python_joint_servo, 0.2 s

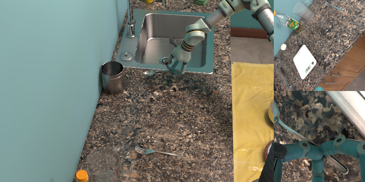R joints 48 117 -84 102 -96 36 10, 241 -708 962, 36 -21 -91, -78 46 -42, 2, tips 0 -4 130, 11 4 132, -10 4 133. L joints 75 42 -29 142 -124 98 -99, 394 71 1252, 46 -74 -50, -89 -40 -23, 142, tips 0 82 147, 71 -41 147, -71 -41 147. Torso joints 396. Camera 1139 314 2196, -39 -58 -71, -81 59 -3
right.servo_j([0.834, 2.047, -1.462, 1.783, -1.669, 0.634, 0.179])
right.gripper.move(0.002)
right.move_thumb(0.000, -0.004, 0.130)
right.move_index(0.011, 0.004, 0.132)
right.move_middle(-0.010, 0.004, 0.133)
left.servo_j([1.301, 0.741, -0.506, 2.486, -2.163, 1.709, -1.724])
left.gripper.move(0.142)
left.move_thumb(0.000, 0.082, 0.147)
left.move_index(0.071, -0.041, 0.147)
left.move_middle(-0.071, -0.041, 0.147)
torso.move(0.396)

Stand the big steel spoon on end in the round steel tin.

right.servo_j([0.834, 2.052, -1.453, 1.784, -1.662, 0.643, 0.169])
right.gripper.move(0.000)
right.move_thumb(0.000, 0.002, 0.126)
right.move_index(-0.003, -0.001, 0.122)
right.move_middle(0.005, -0.002, 0.122)
